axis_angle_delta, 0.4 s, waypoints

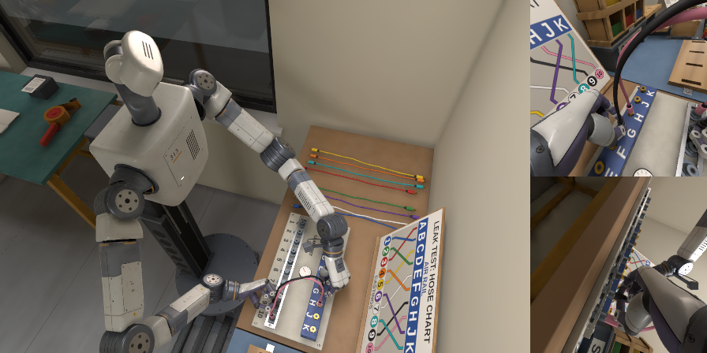R 468 -224 34, 89 -33 -32, 36 93 3, 0, tips 13 38 104, 18 60 108, 6 45 63, -10 43 56, -22 42 51. L 594 -135 66, -28 -30 -91, -78 63 3, 0, tips 16 -36 123, 16 -58 125, 7 -45 63, -10 -42 56, -22 -42 51. Base. Camera 631 -506 1203, -27 52 -81, 93 35 -8

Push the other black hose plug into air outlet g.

right position: 0.1 -0.2 -0.3; rotation: -0.64 0.77 0.02 0.4; thumb: 0.7 2.3 -1.6; index: 0.7 -2.9 -2.2; middle: 0.0 0.0 0.0; ring: 0.0 -0.1 -0.1; little: 0.0 0.0 0.0
left position: -0.2 0.2 -0.8; rotation: 0.75 0.66 -0.06 1.1; thumb: 0.4 -3.5 -1.9; index: 0.8 3.6 -2.2; middle: 0.0 0.0 0.0; ring: -0.1 0.0 0.0; little: 0.0 0.0 0.0
base: 0.0 0.0 0.0
